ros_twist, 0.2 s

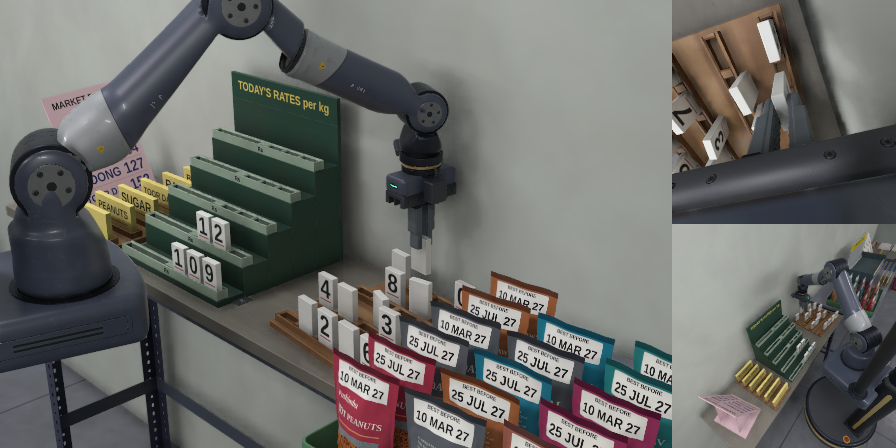R 621 -104 118, 1 0 -100, 98 17 1, 11. Base. Camera -165 -1448 762, 40 84 -37, 90 -43 -2

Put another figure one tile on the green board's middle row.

twist: {linear: {x: -0.018, y: 0.024, z: 0.151}, angular: {x: 0.00, y: -0.01, z: -0.39}}
gripper: {position: 0.000}
cmd_vel: {linear: {x: 0.000, y: 0.000}, angular: {z: 0.00}}
